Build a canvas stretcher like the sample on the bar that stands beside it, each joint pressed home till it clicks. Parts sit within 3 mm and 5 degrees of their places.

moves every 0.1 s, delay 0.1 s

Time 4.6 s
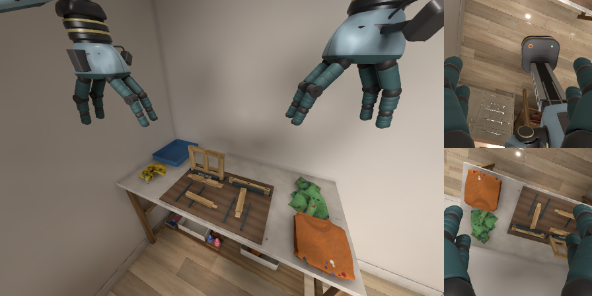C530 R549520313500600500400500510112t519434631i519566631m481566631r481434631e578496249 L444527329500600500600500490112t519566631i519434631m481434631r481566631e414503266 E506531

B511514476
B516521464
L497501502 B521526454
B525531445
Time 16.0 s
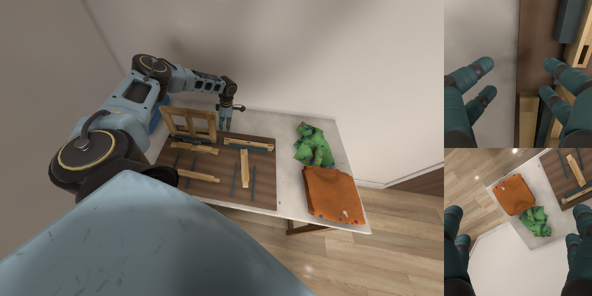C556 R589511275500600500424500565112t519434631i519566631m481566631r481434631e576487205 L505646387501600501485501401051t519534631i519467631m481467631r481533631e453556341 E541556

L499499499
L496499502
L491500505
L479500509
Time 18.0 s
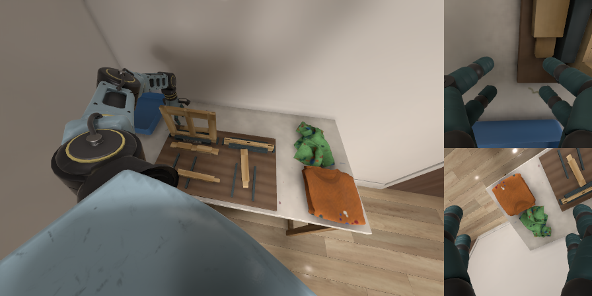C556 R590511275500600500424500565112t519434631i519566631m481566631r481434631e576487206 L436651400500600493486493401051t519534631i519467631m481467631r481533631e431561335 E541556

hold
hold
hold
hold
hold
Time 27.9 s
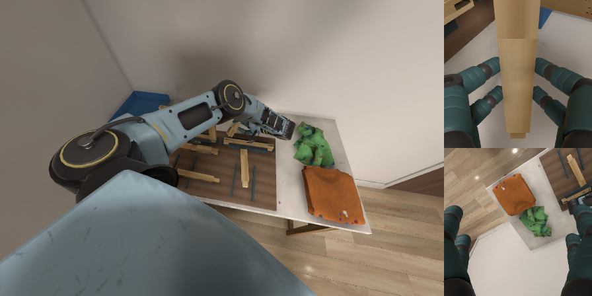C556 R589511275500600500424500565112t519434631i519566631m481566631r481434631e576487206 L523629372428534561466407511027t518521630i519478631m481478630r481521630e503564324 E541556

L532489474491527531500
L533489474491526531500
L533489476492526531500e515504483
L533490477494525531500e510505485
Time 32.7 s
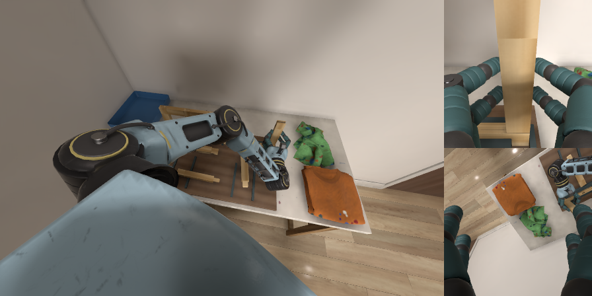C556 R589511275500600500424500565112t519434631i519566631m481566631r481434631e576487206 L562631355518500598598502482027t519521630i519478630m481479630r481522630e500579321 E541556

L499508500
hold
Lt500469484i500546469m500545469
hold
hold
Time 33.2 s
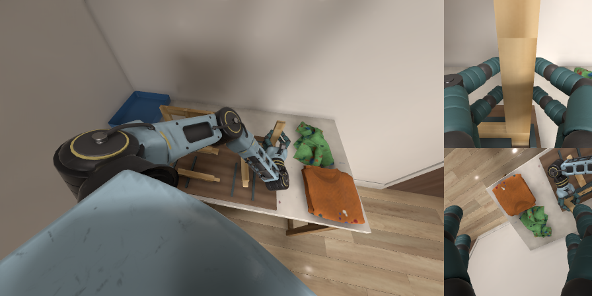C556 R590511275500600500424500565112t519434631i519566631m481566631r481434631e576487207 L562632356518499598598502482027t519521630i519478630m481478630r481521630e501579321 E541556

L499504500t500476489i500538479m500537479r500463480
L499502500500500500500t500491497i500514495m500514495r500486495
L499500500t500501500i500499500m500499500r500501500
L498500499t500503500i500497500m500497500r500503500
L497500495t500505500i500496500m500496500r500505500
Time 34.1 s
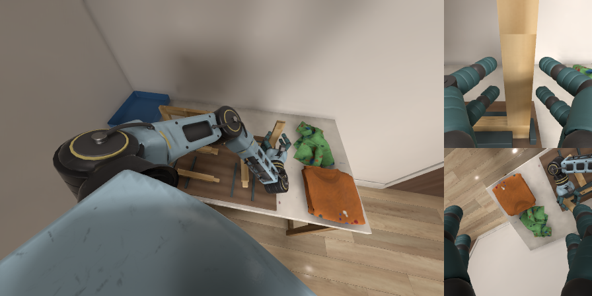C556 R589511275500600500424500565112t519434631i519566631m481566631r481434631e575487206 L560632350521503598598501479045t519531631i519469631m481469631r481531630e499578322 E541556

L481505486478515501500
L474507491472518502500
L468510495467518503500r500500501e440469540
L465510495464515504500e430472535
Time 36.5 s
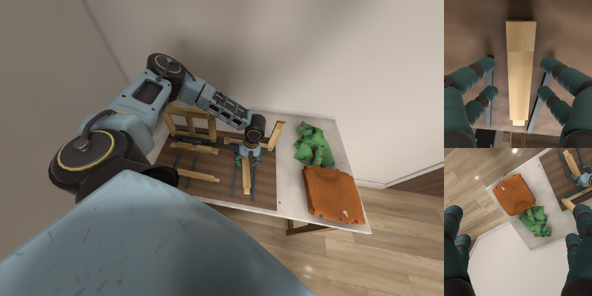C556 R589511275500600500424500565112t519434631i519566631m481566631r481434631e576487206 L529650333499600499600501496047t519531631i519468631m481468631r481531631e463557342 E541556

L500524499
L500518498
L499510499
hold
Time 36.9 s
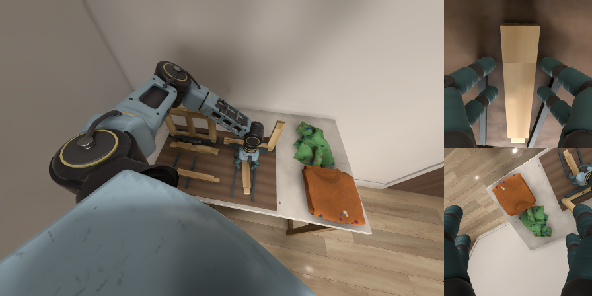C556 R589511275500600500424500565112t519434631i519566631m481566631r481434631e576487206 L529658332499600499600500496047t519531631i519468631m481468631r481531631e465561341 E541556

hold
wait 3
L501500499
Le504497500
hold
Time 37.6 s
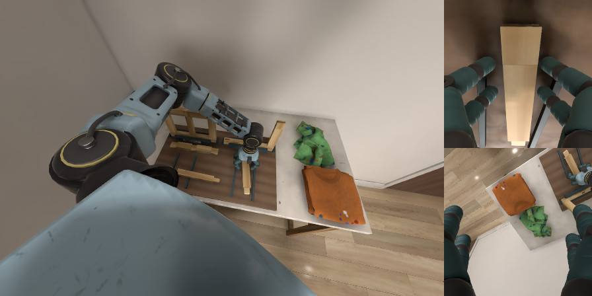C556 R589511275500600500424500565112t519434631i519566631m481566631r481434631e576487206 L529658332500600499600500496047t519531631i519468631m481468631r481531631e465561341 E541556

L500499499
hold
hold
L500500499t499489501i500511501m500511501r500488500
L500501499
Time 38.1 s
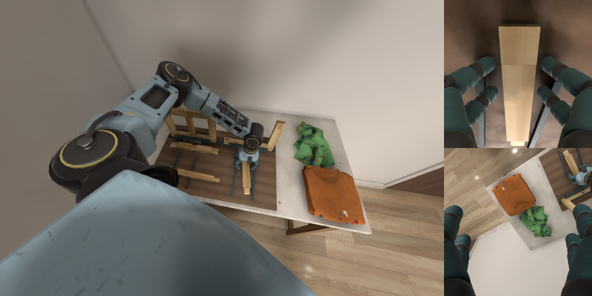C556 R589511275500600500424500565112t519434631i519566631m481566631r481434631e576487206 L529658332500600499600500496046t519531631i519469631m481469631r481531631e466560341 E541556

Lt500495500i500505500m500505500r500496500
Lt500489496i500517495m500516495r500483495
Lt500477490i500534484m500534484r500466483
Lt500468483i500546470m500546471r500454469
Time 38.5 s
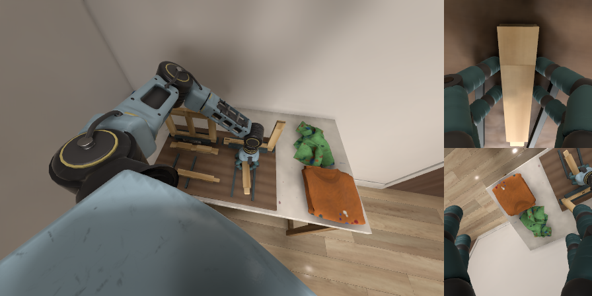C556 R589511275500600500424500565112t519434631i519566631m481566631r481434631e576487206 L529658332500600499600500496029t519522631i519477631m481477631r481522631e466561341 E541556

L499496499i500546469m500546470r500454469
L499491500501500499500t500469484i500547468m500546468r500454468
L498481502502501496500m500547468
L497472506505501492500i500547467
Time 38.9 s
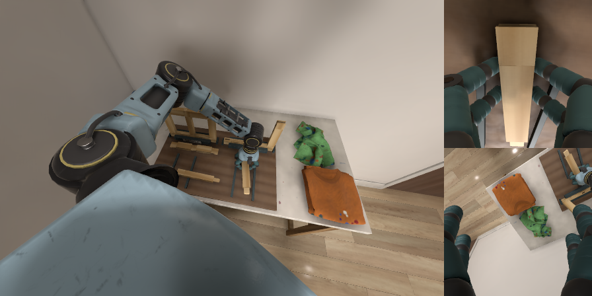C556 R589511275500600500424500565112t519434631i519566631m481566631r481434631e576487206 L529657333500600500600500496027t519520630i519477631m481477631r481520630e464559341 E541556

L492464515511503486500
L488460525517505480500
L483460534523507478500
L480461538528508478500
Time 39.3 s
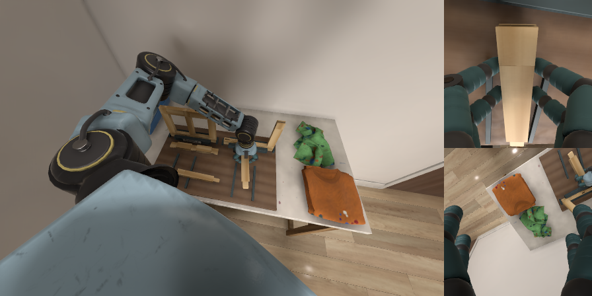C556 R589511275500600500424500565112t519434631i519566631m481566631r481434631e576487206 L526645339518597514598483491027t519520630i519477631m481478631r481521630e447553341 E541556

L477463538533508481500
L477464535537507484500
L477465530539505488500
L478467525540502492500
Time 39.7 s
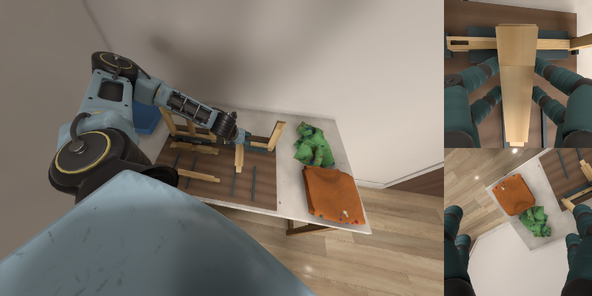C556 R590511275500600500424500565112t519434631i519566631m481566631r481434631e576487206 L520632353541579546591469472027t519520630i519477631m481478631r481520630e428554334 E541556

L479469520540498495500
L480471515540494496500
L483475511540490498500
L485480509539487500500
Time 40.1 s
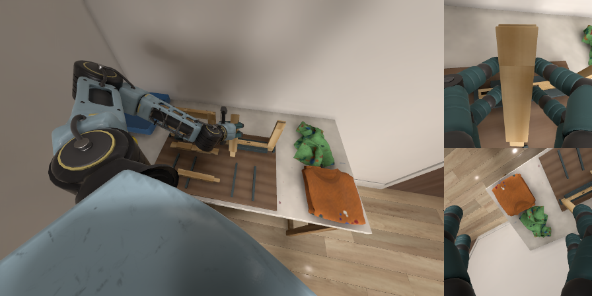C556 R590511275500600500424500565112t519434631i519566631m481566631r481434631e576487206 L512621361543548577590480462027t519520630i519477631m481478631r481520630e425557333 E541556

L489487507537484502500
L492493505533483503500e545532512
L496498503526485503500e537533506
L497502501519488503500
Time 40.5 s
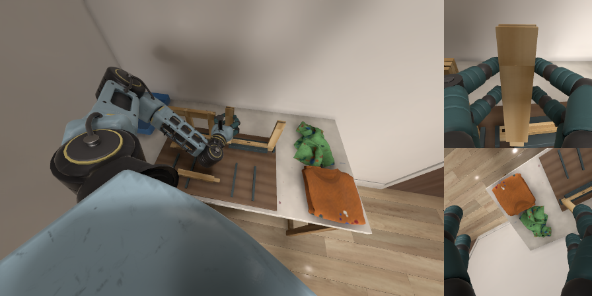C556 R590511275500600500424500565112t519434631i519566631m481566631r481434631e576487206 L508615364527512595596495473027t519520630i519477631m481478631r481520630e438566337 E541556

hold
L499501499
L500500499501499500500
L500500499
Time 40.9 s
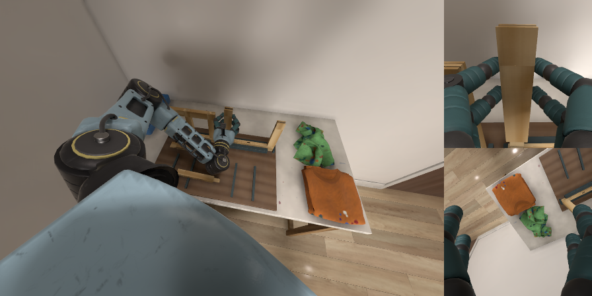C556 R589511275500600500424500565112t519434631i519566631m481566631r481434631e576487206 L508616365519500598598500481027t519520630i519477631m481478631r481520630e442570337 E541556

hold
hold
L500502499500499500500
L501503500499498501500
L501505500
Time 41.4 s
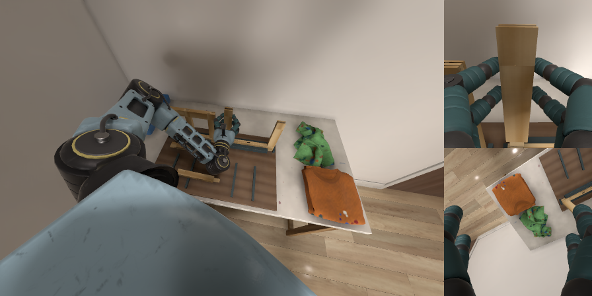C556 R590511275500600500424500565112t519434631i519566631m481566631r481434631e576487206 L508617365519500598598500481027t519520630i519477631m481478631r481520630e443571337 E541556

L501505500t500470485m500547467
L500506499500499500500
L500506499
L500506499
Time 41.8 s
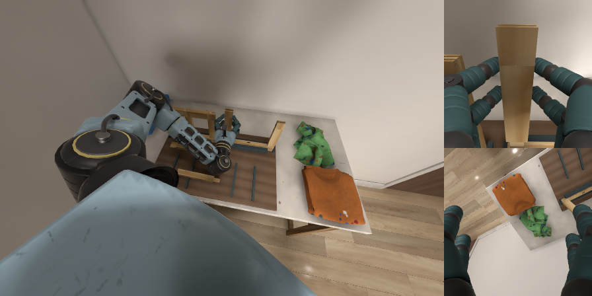C556 R590511275500600500424500565112t519434631i519566631m481566631r481434631e576487206 L508619365517501599599501483027t519520630i519478631m481478631r481521630e444572337 E541556

L500506499
L500506499
L499506499
L499506499
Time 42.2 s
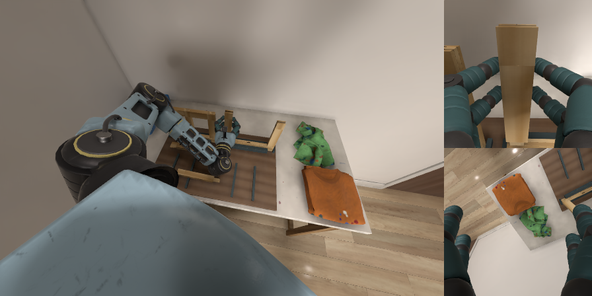C556 R590511275500600500424500565112t519434631i519566631m481566631r481434631e576487206 L508621365517501599599500483027t519520630i519478631m481478631r481521630e445573337 E541556

L500506498
L500506498
L500506499
L500506499
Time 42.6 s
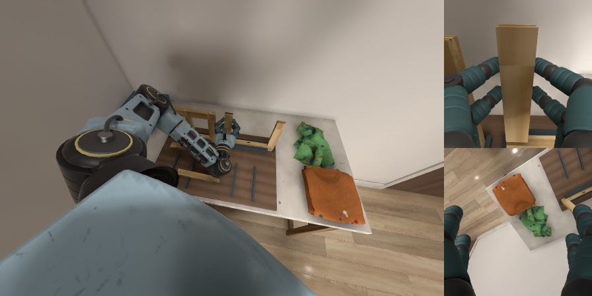C556 R590511275500600500424500565112t519434631i519566631m481566631r481434631e576487206 L508623365517501599599501483027t519520630i519478631m481478631r481521630e446574336 E541556

L500506499
L500506499
L499506499
L499507499
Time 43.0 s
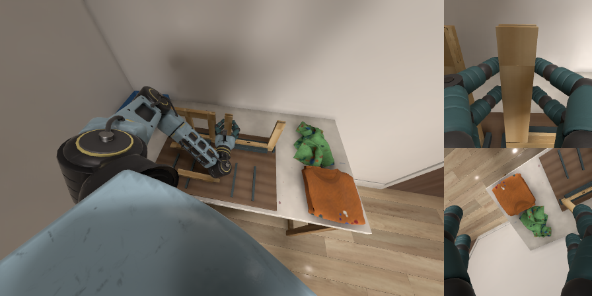C556 R590511275500600500424500565112t519434631i519566631m481566631r481434631e576487206 L508625365517501599599500483027t519520630i519478631m481478631r481521630e447575336 E541556

L499508499
L500508500
L500508500t500469483i500547468m500546468
hold
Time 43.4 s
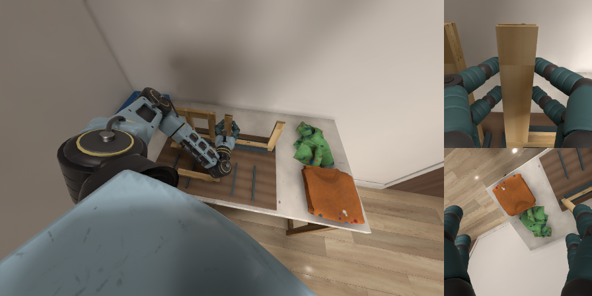C556 R590511275500600500424500565112t519434631i519566631m481566631r481434631e576487207 L508626366516500599599500484027t519520630i519477631m481478631r481520630e447576337 E541556

hold
L500504500499500500500t500476489i500538479m500538479r500463479
L499502500500500500500t500491497i500515495m500514495r500486495
L499501500t500501500i500499500m500499500r500501500e496505497
L499500499t500503500i500497500m500497500r500503500e494506496
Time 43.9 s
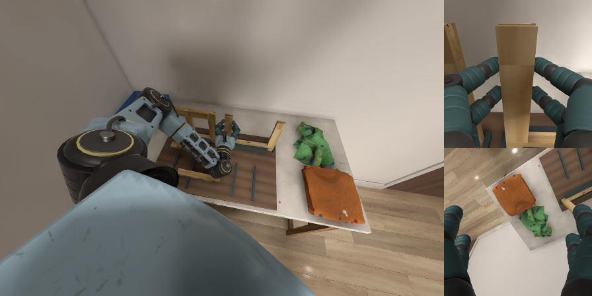C556 R590511275500600500424500565112t519434631i519566631m481566631r481434631e576487207 L508626365516500599599501484029t519521630i519476631m481476631r481521630e447576336 E541556

L499500495t500505500i500496500m500496500r500505500
L497499490
L495499482497499498500t500502500r500504500
L493501476492497495500t500502501r500503500
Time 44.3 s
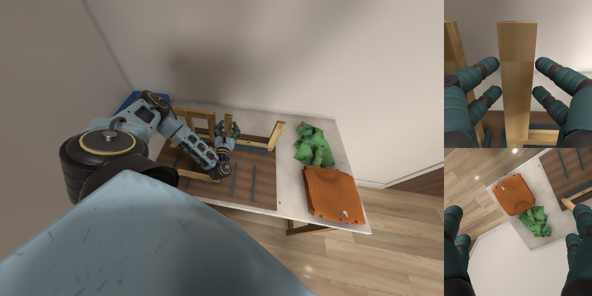C556 R589511275500600500424500565112t519434631i519566631m481566631r481434631e576487206 L507626362516501599599500484038t519526630i519472631m481472631r481526631e445578335 E541556

L490504474484495490500t499502501i500499500m500499500
L486508476476492486500t499502501r500502500
L480512479470489484500
L477515482467487484500t500501500
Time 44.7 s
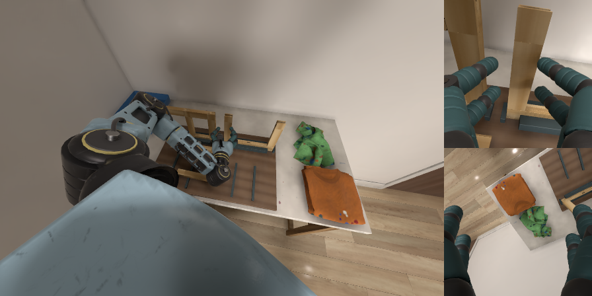C556 R590511275500600500424500565112t519434631i519566631m481566631r481434631e576487206 L503629354510524597598483494040t518528631i519472631m481472631r481528631e440577334 E541556

L474517483466485484500t500501500
L473517484466483485500
L472517483466480487500
L472516481467478489500
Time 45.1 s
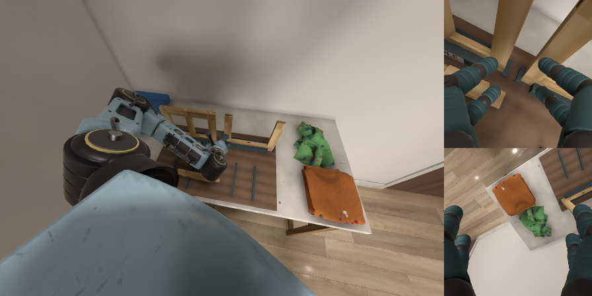C556 R590511275500600500424500565112t519434631i519566631m481566631r481434631e576487206 L493636349500559580592469523041t518529631i519471631m481472631r481529631e430572332 E541556

L473514478468476490500
L473511475469474491500
L475508471471471492500
L477505468473469492500
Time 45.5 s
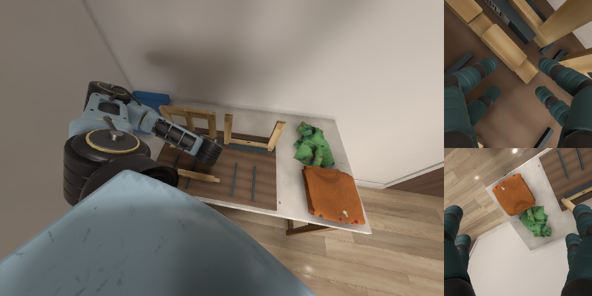C556 R590511275500600500424500565112t519434631i519566631m481566631r481434631e576487206 L484641340488585551576474560041t518529631i519471631m481472631r481529631e422565329 E541556

L480503465475467492500
L481501463477467491500
L483502462479467491500
L484504464481469491500
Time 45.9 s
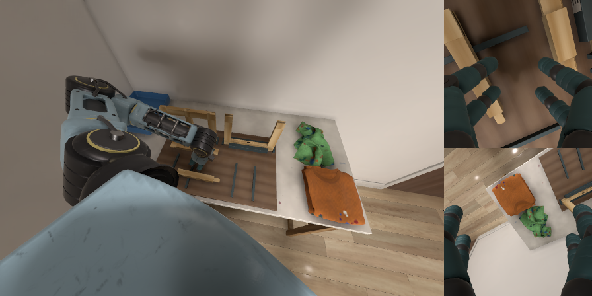C556 R590511275500600500424500565112t519434631i519566631m481566631r481434631e576487206 L477642327485597520544489589041t518529631i519471631m481472631r481529631e416559326 E541556

L487506470485474492500
L490506478490482494500
L494504488495490496500
L497502494
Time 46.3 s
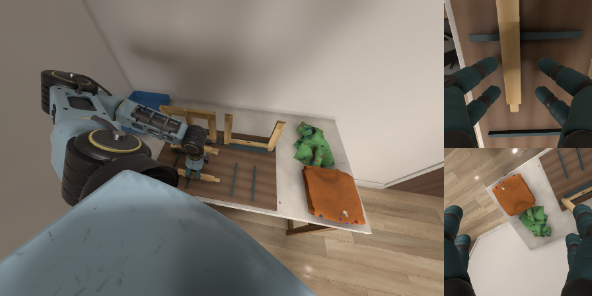C556 R590511275500600500424500565112t519434631i519566631m481566631r481434631e576487206 L474644318490599502519500598041t518529631i519471631m481472631r481529631e411555322 E541556

L499500498499499500500
hold
hold
L499508498
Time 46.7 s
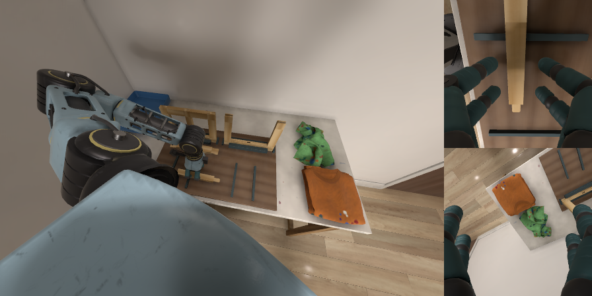C556 R590511275500600500424500565112t519434631i519566631m481566631r481434631e576487206 L473644318490599501518501598041t518529631i519471631m481472631r481529631e411555322 E541556

L497516498501500499500
L496524497
L496526498
L498524498
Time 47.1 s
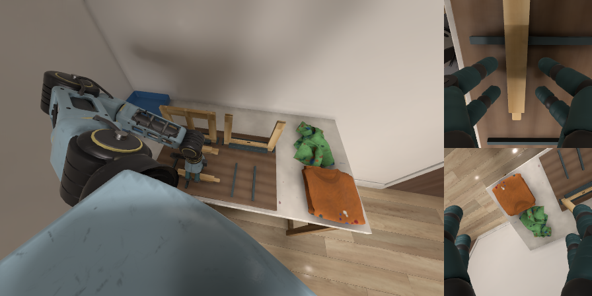C556 R590511275500600500424500565112t519434631i519566631m481566631r481434631e576487206 L472651318491600502518500598041t518529631i519471631m481472631r481529631e412557323 E541556

L498518499
L499510499
hold
hold
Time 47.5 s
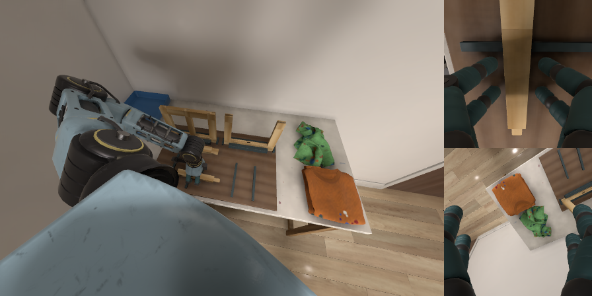C556 R590511275500600500424500565112t519434631i519566631m481566631r481434631e576487206 L472656318491600502518500598041t518529631i519471631m481472631r481529631e413559324 E541556

hold
L500500499t500495500i500506500m500505500r500495500
L500501499t500489500i500512500m500511500r500489500
Lt500488500i500512500m500512500r500489500
Lt500498500i500502500m500502500r500498500
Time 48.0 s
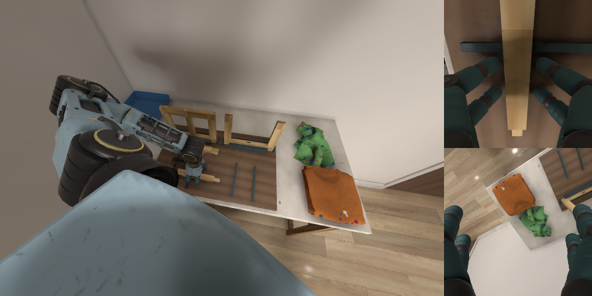C556 R590511275500600500424500565112t519434631i519566631m481566631r481434631e576487206 L472657318491600502518500598027t518522631i519478631m481478631r481523631e413560324 E541556

Lt500492497i500514495m500513496r500487496
L500499499t500480490i500532483m500531484r500470485
L500496499t500469482i500545468m500544469r500456470
L501491499t500469482i500544467m500544468r500456468
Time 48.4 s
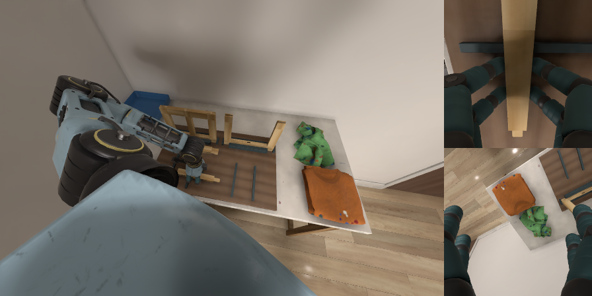C556 R590511275500600500424500565112t519434631i519566631m481566631r481434631e576487206 L472657318491600502518500598020t518518630i519482630m481482630r481518630e413560324 E541556

L505484500500502500500t500470483r500457469
L512479502501505499500i500544467
L524478506503513499500
L534481509505521498500
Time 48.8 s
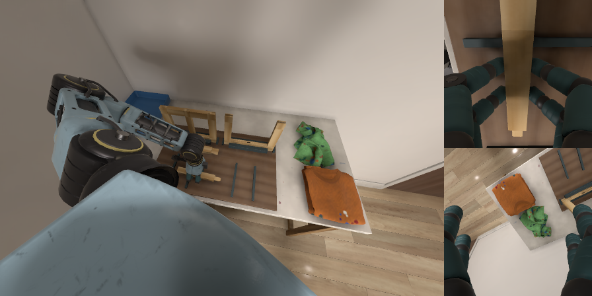C556 R590511275500600500424500565112t519434631i519566631m481566631r481434631e576487206 L474651318492600503522499598019t518517629i519482630m481482630r481517630e413559324 E541556

L542485513509529498500e523515516
L546489515512534498500
L546490516516535498500
L545490516519535498500
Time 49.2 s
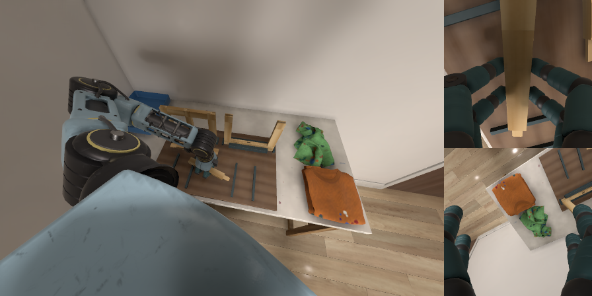C556 R590511275500600500424500565112t519434631i519566631m481566631r481434631e576487206 L488646323497599516553489584019t518517629i519482630m481482630r481517630e422564330 E541556

L542489517522533498500
L541488518525532498500
L539486519527530498500
L538485520529528498500
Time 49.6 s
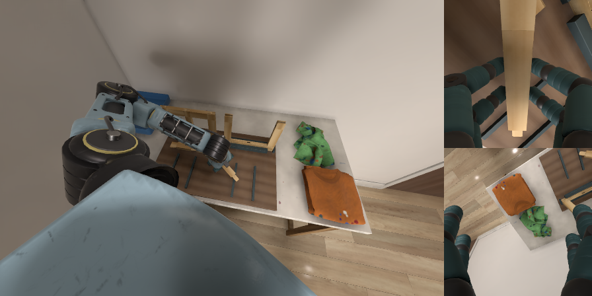C556 R590511275500600500424500565112t519434631i519566631m481566631r481434631e576487206 L504643331509591539581470551019t518517629i519482630m481482630r481517630e431570333 E541556

L536484521531525499500
L535483522533523499500
L533481523534521500500
L532480524536518502500
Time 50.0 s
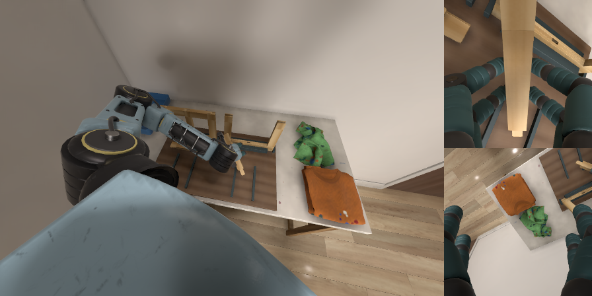C556 R590511275500600500424500565112t519434631i519566631m481566631r481434631e576487206 L517637339525572564590458511019t518517629i519482630m481482630r481517630e438573334 E541556

L530480525537514504500
L528480525538510506500e535510504
L526481526538504509500
L524482526537500512500t500471484m500544467
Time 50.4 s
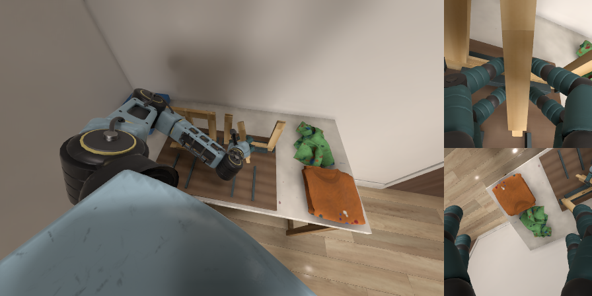C556 R590511275500600500424500565112t519434631i519566631m481566631r481434631e576487206 L527629349534541585592466479019t518517629i519482630m481482630r481517630e449577336 E541556

L520487524534494514500
L515491521531491515500
L510496515524491512500
L505500510516492509500
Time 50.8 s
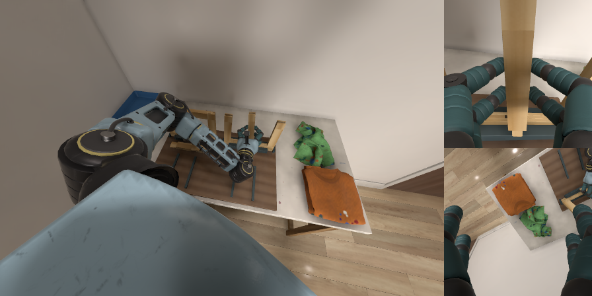C556 R589511275500600500424500565112t519434631i519566631m481566631r481434631e576487206 L534624357524509597597491477019t518517629i519482630m481482630r481517630e463581335 E541556

L502501504508495505500
L500501501
hold
hold
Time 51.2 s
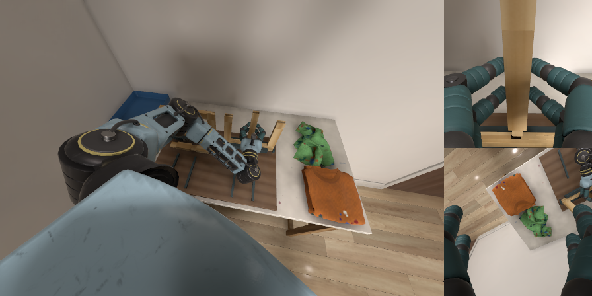C556 R589511275500600500424500565112t519434631i519566631m481566631r481434631e576487206 L535624359518500598598499482019t518517629i519482630m481482630r481517630e466583333 E541556

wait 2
L499501501500500501500
L499502502500499501500
L499504502
L500505500
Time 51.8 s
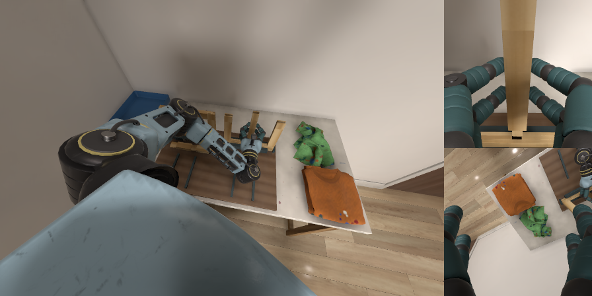C556 R589511275500600500424500565112t519434631i519566631m481566631r481434631e576487206 L535625360518501598598500482019t518517629i519482630m481482630r481517630e467583333 E541556

L500506499
L500506499
L499506499
L499506499
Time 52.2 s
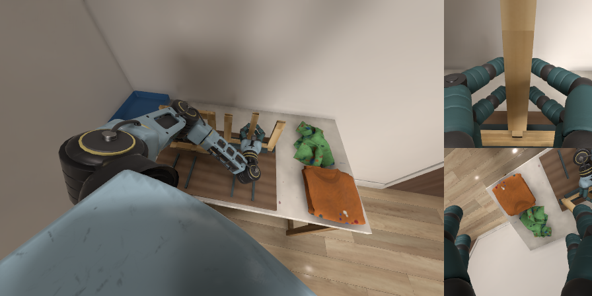C556 R589511275500600500424500565112t519434631i519566631m481566631r481434631e576487206 L535627360518501598598500482019t518517629i519482630m481482630r481517630e467584332 E541556

L499506499
L499506499
L500506499
L500505499
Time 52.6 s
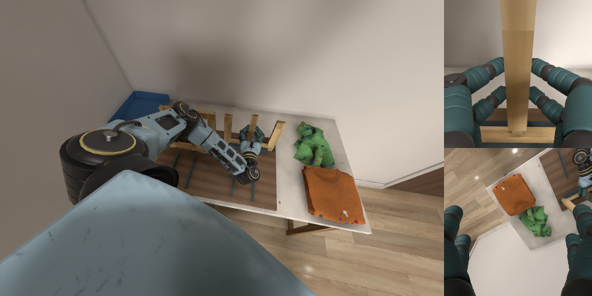C556 R589511275500600500424500565112t519434631i519566631m481566631r481434631e576487206 L535629360518501598598500482019t518517629i519482630m481482630r481517630e468585332 E541556

L500505499t500472485
L499506499
L499506499
L499506499
